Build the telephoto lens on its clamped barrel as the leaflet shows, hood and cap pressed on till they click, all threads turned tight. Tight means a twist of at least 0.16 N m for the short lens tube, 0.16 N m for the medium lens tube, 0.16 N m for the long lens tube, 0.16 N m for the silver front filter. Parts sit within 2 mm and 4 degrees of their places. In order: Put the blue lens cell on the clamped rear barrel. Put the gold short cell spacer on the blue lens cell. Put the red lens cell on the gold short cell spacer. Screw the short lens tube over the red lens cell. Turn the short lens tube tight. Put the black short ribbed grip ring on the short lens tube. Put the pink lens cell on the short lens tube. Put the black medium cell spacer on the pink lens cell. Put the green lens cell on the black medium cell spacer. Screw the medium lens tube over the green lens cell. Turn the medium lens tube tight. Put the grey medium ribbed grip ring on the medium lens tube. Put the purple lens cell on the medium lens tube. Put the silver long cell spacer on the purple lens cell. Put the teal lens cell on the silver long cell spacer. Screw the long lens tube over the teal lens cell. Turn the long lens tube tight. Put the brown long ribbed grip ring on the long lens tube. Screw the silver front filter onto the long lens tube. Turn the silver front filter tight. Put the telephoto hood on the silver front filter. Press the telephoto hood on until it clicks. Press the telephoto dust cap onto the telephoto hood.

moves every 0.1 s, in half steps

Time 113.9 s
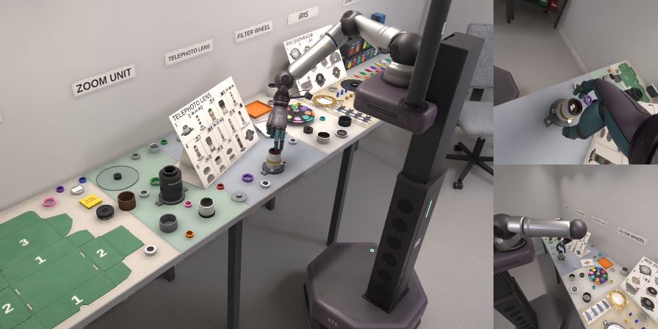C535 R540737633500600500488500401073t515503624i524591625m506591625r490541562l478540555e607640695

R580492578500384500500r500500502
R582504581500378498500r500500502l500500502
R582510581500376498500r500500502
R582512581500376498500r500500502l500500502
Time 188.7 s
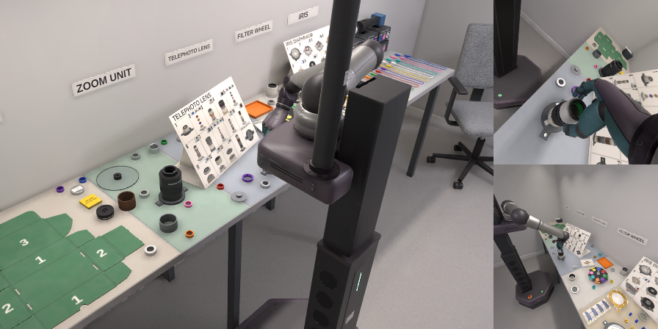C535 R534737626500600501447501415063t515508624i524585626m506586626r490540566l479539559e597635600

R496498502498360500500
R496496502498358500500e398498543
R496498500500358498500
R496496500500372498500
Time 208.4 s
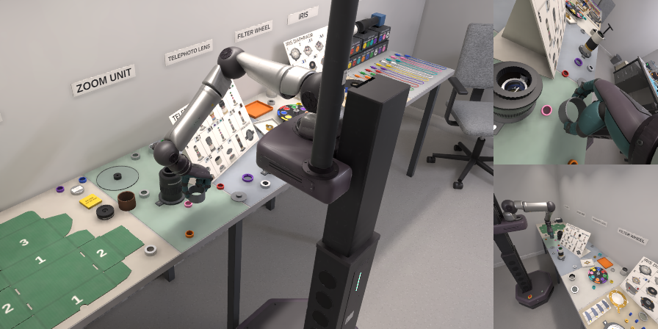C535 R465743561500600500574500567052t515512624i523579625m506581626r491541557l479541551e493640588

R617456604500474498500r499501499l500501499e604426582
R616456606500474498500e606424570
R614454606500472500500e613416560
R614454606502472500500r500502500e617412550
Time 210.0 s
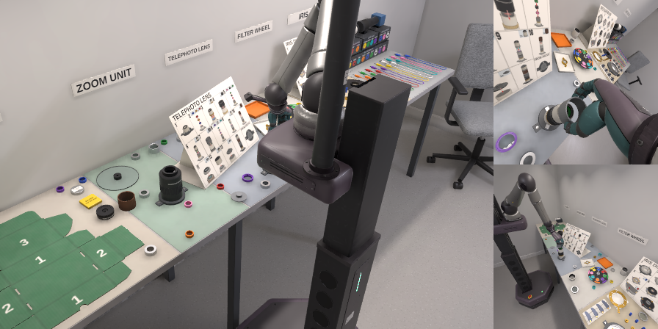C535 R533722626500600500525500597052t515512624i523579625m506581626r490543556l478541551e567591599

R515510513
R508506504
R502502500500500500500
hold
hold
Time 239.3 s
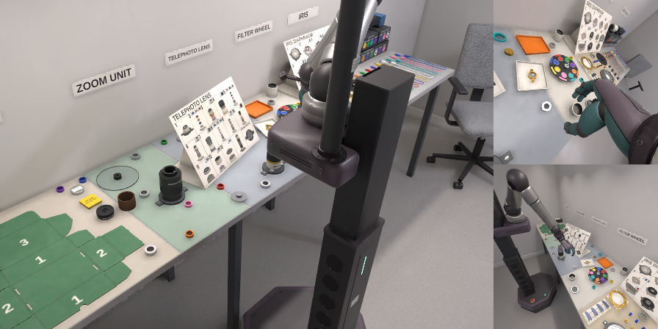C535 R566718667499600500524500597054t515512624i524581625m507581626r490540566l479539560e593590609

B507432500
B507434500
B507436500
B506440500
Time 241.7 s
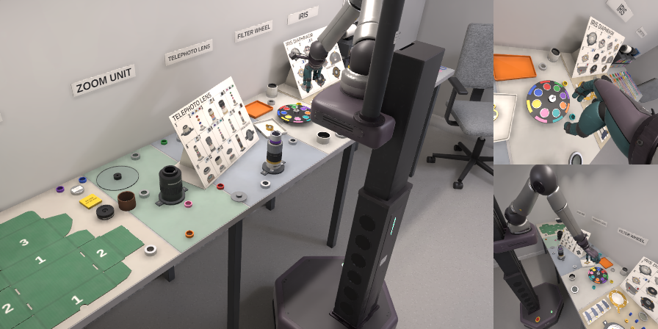C535 R570717717499600500502500600054t515512624i524582625m507581626r490540566l479539560e614590662

R345516524502466500500e410536533
R345516524502466500500e406536529
R344514526502466500500e403538525
R346516526500468500500e401540519
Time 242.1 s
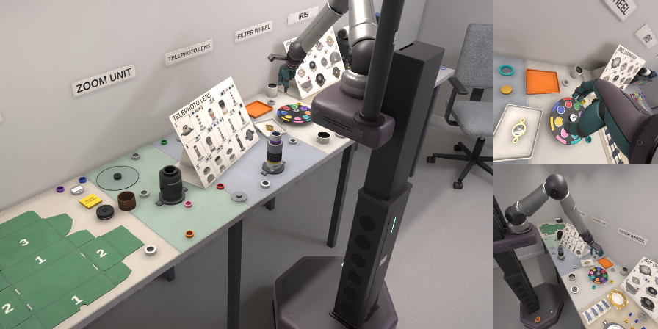C535 R545720721500600500483500598054t515512624i524582625m507581626r490540566l479539560e599596667

R344516526500468500500e399544515
R344514526500466500500
R344514526502466500500
R344516526502468500500e402562503
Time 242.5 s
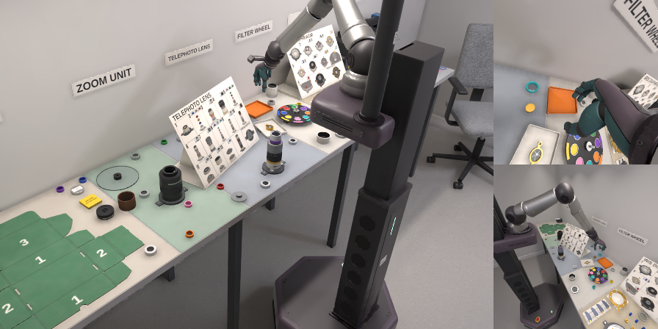C535 R519723726500600500465501593054t515512624i524582625m507581626r490540566l479539560e582603669

R346520526502476502500
R352530524502484502500
R381564520
R411600513500496500500
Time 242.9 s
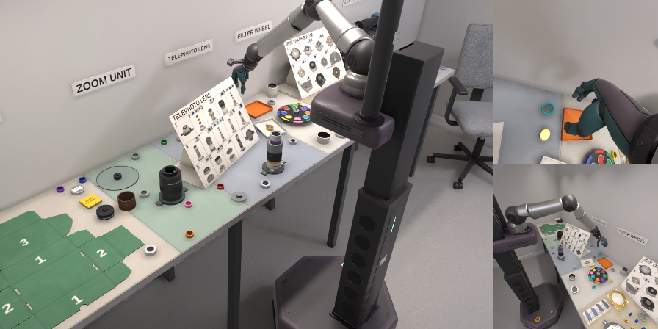C535 R496730730500600500456500590054t515512624i524582625m507581626r490540566l479539560e568617669

R444626507
R468630504
R486608503
R496578502
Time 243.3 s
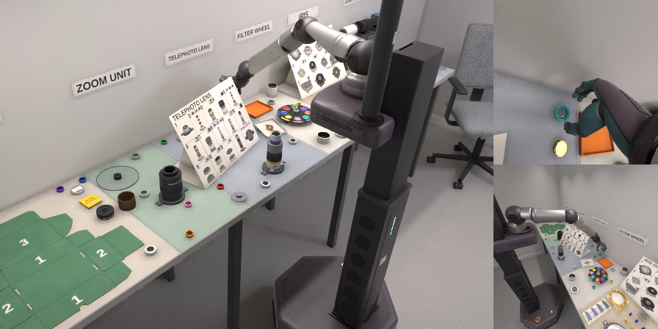C535 R490750731500600499456501590054t515512624i524582625m507581626r490540566l479539560e560639668

R500546500
R502526498
hold
hold
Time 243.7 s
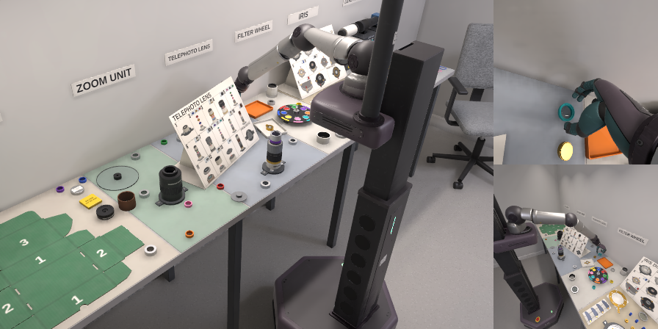C535 R490754731500600499456500590054t515512624i524582625m507581626r490540566l479539560e559645667

hold
hold
R502522498
R504544500
R504550498
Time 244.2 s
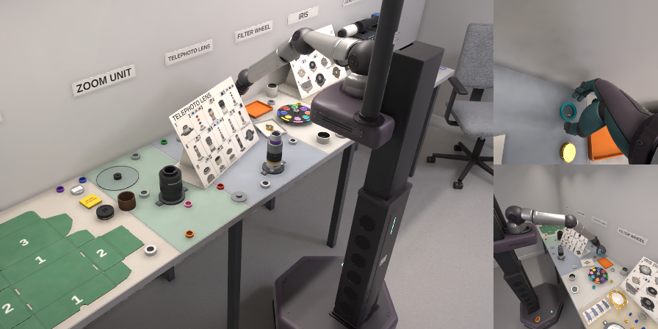C535 R490759731500600499456500590054t515512624i524582625m507581626r490540566l479539560e558649666

R502536498
R502518498
hold
hold
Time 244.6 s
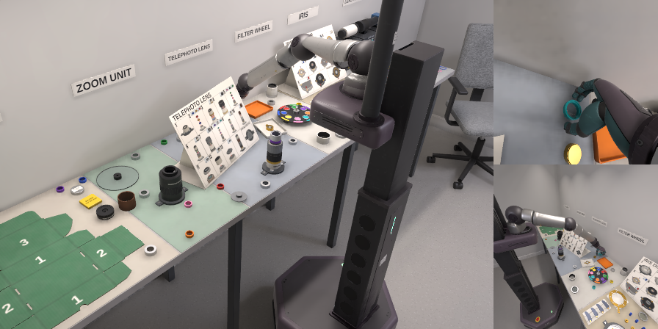C535 R490762731500600500456500590054t515512624i524582625m507581626r490540566l479539560e558654664

hold
Rm499501500
hold
Rt500512500i500488501m500488500
Rm500488500
Rt500511500i500488500m500488500
Rt501500500i500497500m500499500
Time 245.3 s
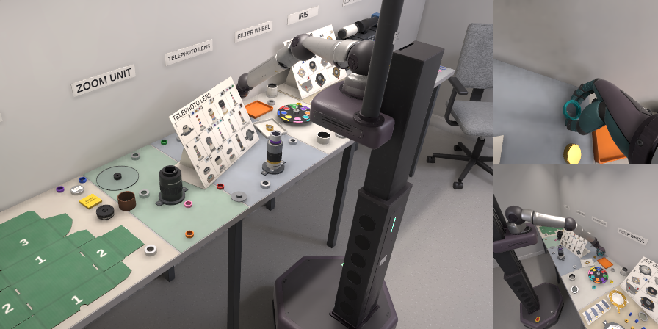C535 R490762731500600500456500590039t515519625i524573626m506572626r490540566l479539560e558654664

Rt501506499i499496499m500498499l500500499
Rt501512497i499494498m500496498r500500497l500500497
Rt501516497i499492498m500494498l501500497
Rr500500497
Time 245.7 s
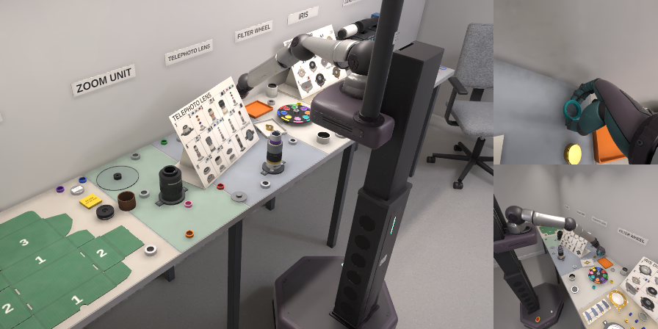C535 R490762731500600500456500590038t515520624i524573625m506572625r490540564l479539557e558654664

R502488498t501515497i499491498m500493498r500500497l501501498
R502468496r500500497l500500498
R502434494l500500498
R505398488r500500497l500500498
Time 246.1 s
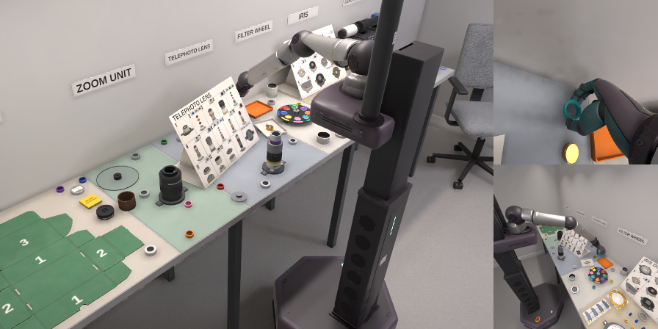C535 R490758731500600500456500590037t515520624i524572625m507572625r490540561l479540555e558649666

R509370480
R514354471r500501497l500501498
R523354453
R532362430500502500500
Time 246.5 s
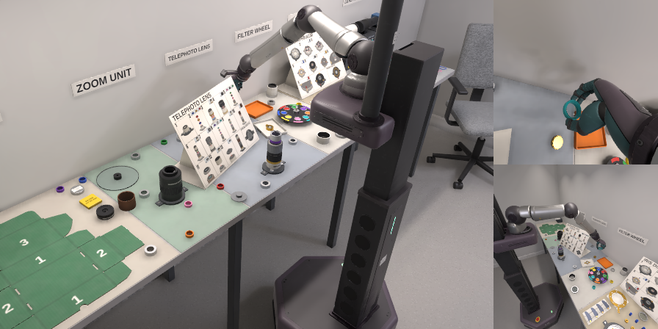C535 R491737727500600500456500590037t515520624i524572625m507572625r491541558l479541553e562625668

R541374408500506500500r499501499l500501498
R546382396500512500500
R546388388498518500500
R548394384498522500500r500502499
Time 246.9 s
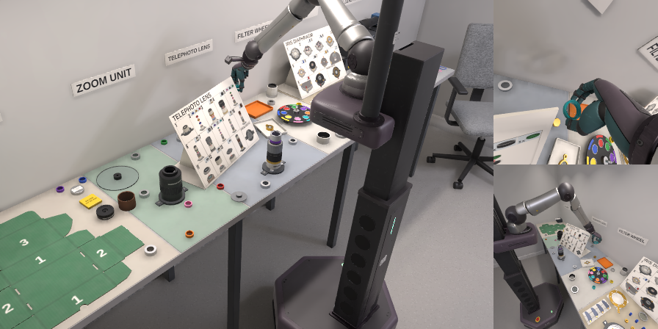C535 R498717712499600501461499592037t515520624i524572625m507572625r490541557l478542551e566600663

R551416377498524498500
R555450367498528498500
R560482357498530498500
R560504351500532500500
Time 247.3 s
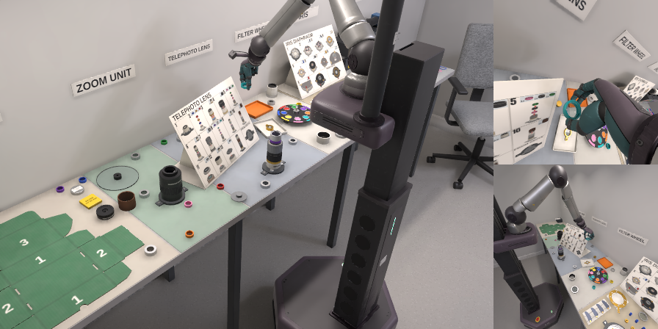C535 R506706691500600500475500597037t515520624i524572625m507572625r490543556l478542551e568584654

R560514349500532500500
R562518349500532500500e471490476
R562518349498532498500e465498482
R562518351498532498500e457506482
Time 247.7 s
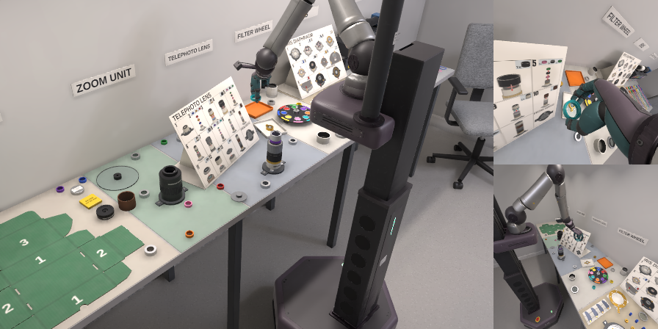C535 R516709667499600500493500600037t515520624i524572625m507572625r490543556l478542551e564581649

R562518351498532500500e447514481
R562518349500532500500e439524481
R562518353500530500500
R558518361500530498500
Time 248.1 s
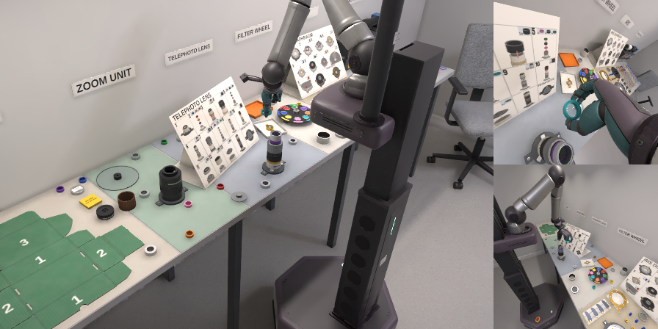C535 R526712643499600500511500599037t515520624i524572625m507572625r490543556l478542551e555584646

R550518385498524498500
R537522416498518498500
R525520449
R513516473500506500500
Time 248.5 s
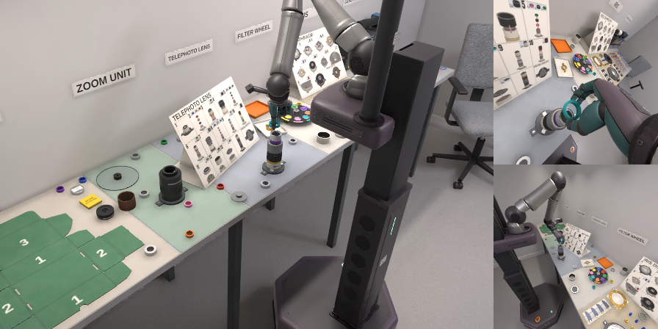C535 R532715627500600500522500597037t515520624i524572625m507572625r490543556l478542551e545590643

R509510486
hold
hold
R502500500
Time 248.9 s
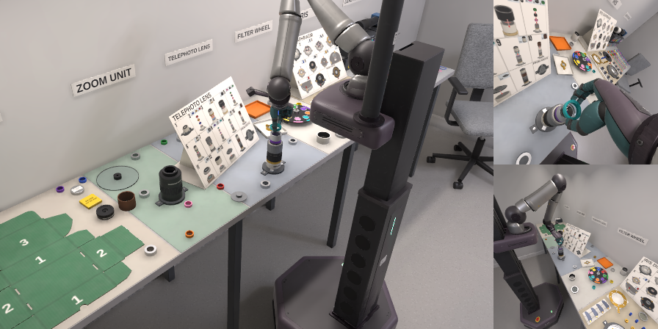C535 R533717626500600500523500597037t515520624i524572625m507572625r490543556l478542551e543591643

hold
hold
hold
hold
hold
R504500500
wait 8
R504510502
R508522502
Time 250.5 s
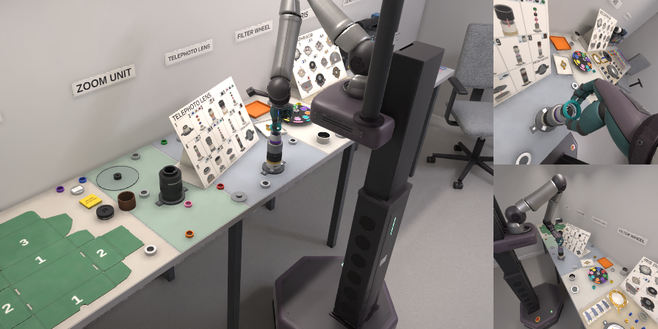C535 R533717626500600500523500597037t515520624i524572625m507572625r490543556l478542551e543592643

R508528502
R506526502
R504520500
R502514500
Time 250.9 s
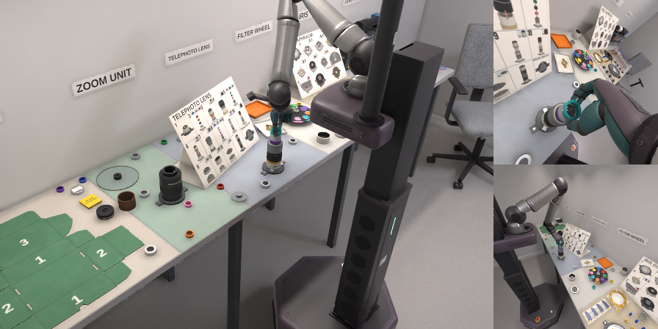C535 R534721626500600500523500597037t515520624i524572625m507572625r490543556l478542551e541596644

hold
R502504500
hold
hold
R502498500
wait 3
R502502500500502500500t502513498i499493499m499494499
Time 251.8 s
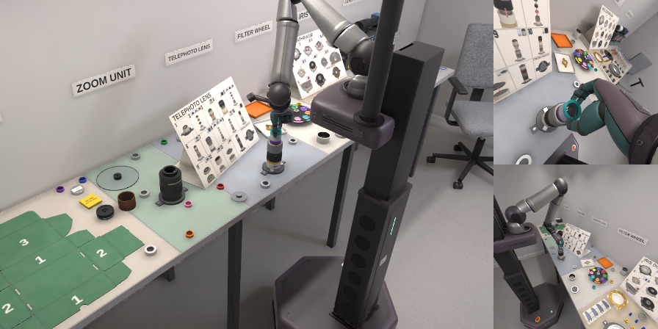C535 R534722626500600500523500597037t515520624i524572625m507572625r490543556l478542551e540597644

R502502500500504500500t501505499i500497499m500498499
R502500500t500499500i500501500m500501500
R502494500t500497500i500503500m500503500
R502486500500500500500t500496500i500505500m500505500
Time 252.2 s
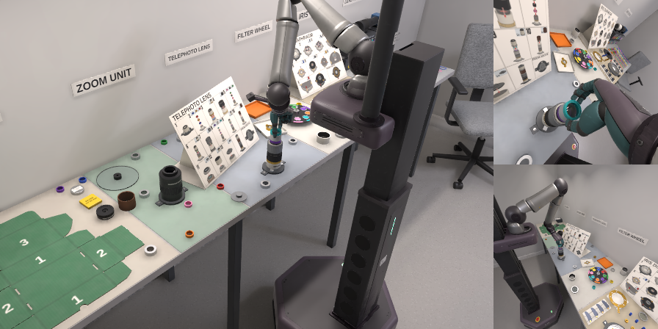C535 R534722626500600500525500597042t514517624i524574625m506574625r490543556l478542551e540597644

R504478498500498500500t500487500i500514500m500514500r500498503l500499503
R504468498t501490500i500511500m500512500r500497504
R504466498500498500500m500508500r500499505l501498506
R502472500r500499503
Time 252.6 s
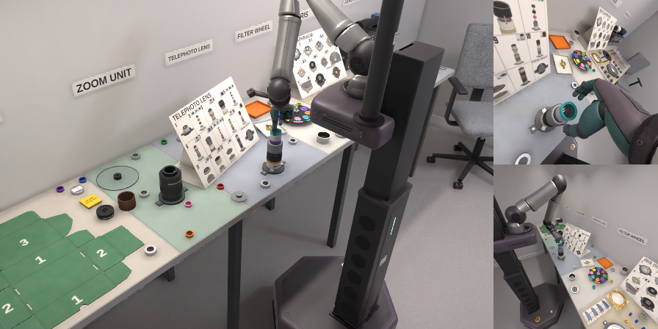C535 R534717626500600500524500597064t515507624i524586625m506586625r490541561l478540555e543592643

Rl500500503
Rr500500502l500500502
Rr500500502l500500502
Rt500501500
Rr500500502
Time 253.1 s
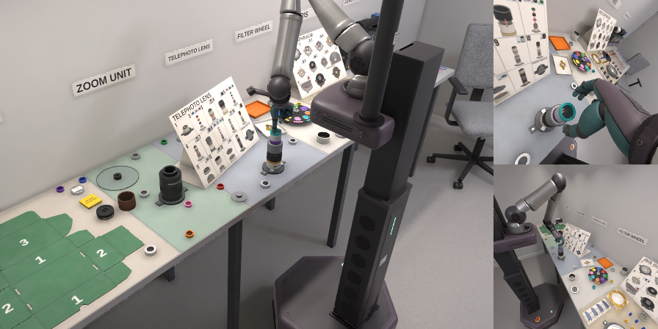C535 R534716626500600500524500597064t515507624i524586625m506586625r490540563l478539559e544591643

Rr500500502l501500501 B503499500
Rr500500502 B511494500
B524488500
Rr500500501 B536482501
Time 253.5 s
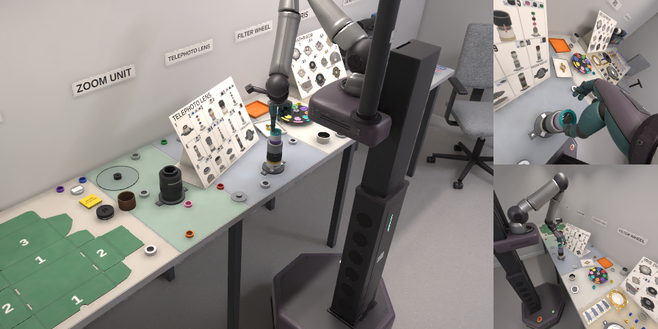C535 R532716632500600501524499597063t515507624i524586625m506586625r490540565l479539559e542591648

B546477501
B552473501
B555472500
B555472501
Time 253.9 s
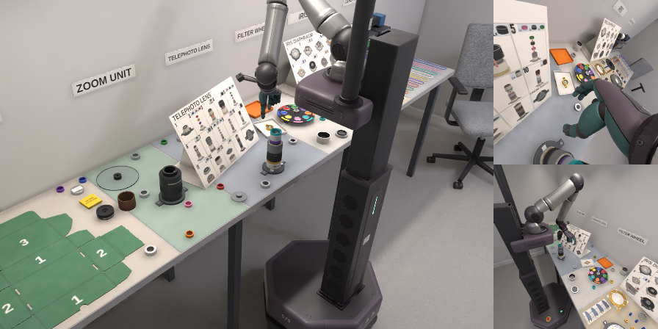C535 R523716657500600500524500597063t515508624i524586625m506586625r490540566l479539560e534590670

B551474501
B545477501
B536482500
R504498496 B526488500
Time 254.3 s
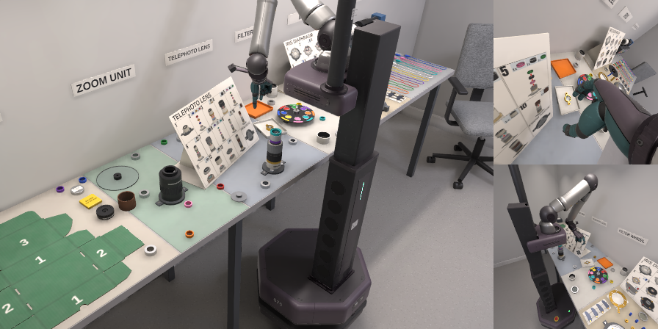C535 R516716677500600500523500597063t515508624i524586625m506586625r490540566l479539560e527590691

B513494500
hold
hold
hold
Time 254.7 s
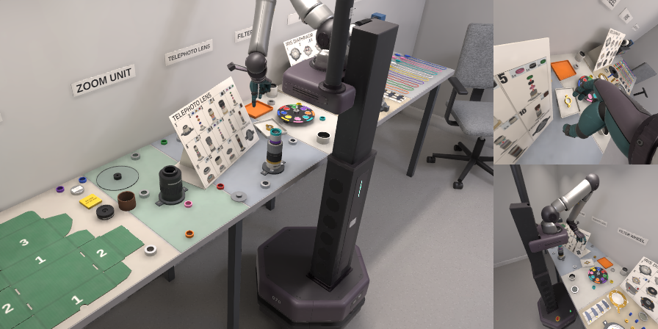C535 R516716677500600500523500597063t515508624i524586625m506586625r490540566l479539560e525590694

hold
hold
hold
hold
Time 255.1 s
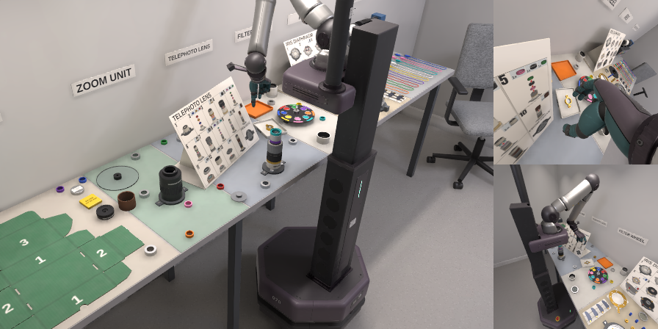C535 R515716678500600500523500597063t515508624i524586625m506586625r490540566l479539560e525591694

R504500502
R507504520
R514510545500498500500
R522518583500496500500
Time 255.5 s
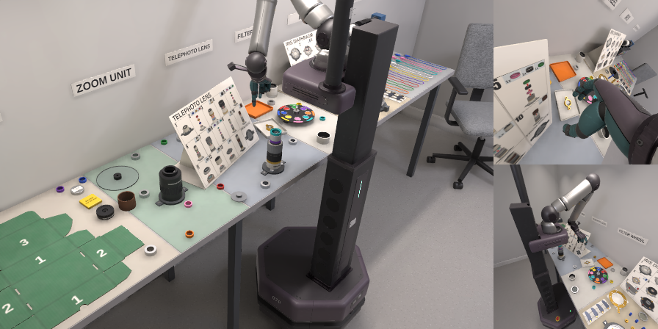C535 R516717682500600500523500597063t515508624i524586625m506586625r490540566l479539560e526590696

R530526616500494500500
R537532640500492500500
R540536652500492502500e577504556
R540536656500492502500e577508554
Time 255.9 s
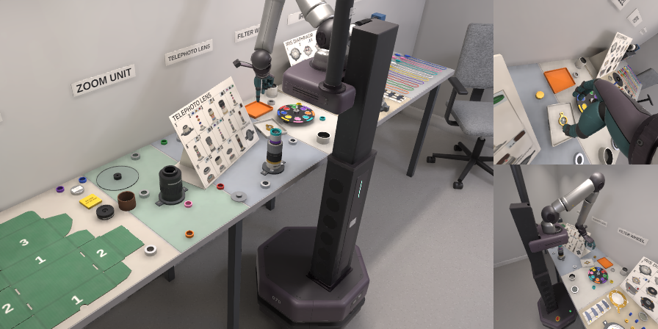C535 R521723704500600500519500598063t515508624i524586625m506586625r490540566l479539560e536590703

R542536658500492500500e575514550
R542536658502490500500
R542536658502490500500
R540536658502492500500
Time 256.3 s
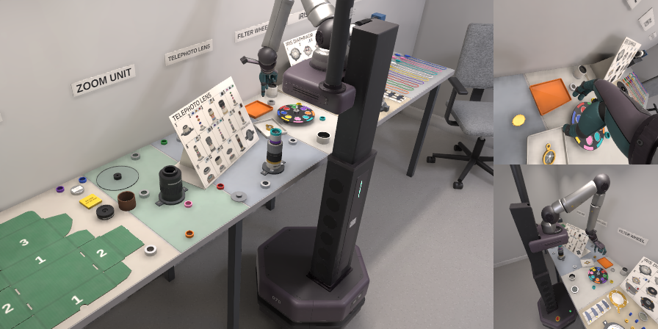C535 R527729731500600500514500599063t515508624i524586625m506586625r490540566l479539560e548593711

R540536658502492500500
R540536658500492500500e546540537
R540536658500492500500
R540536656500492502500
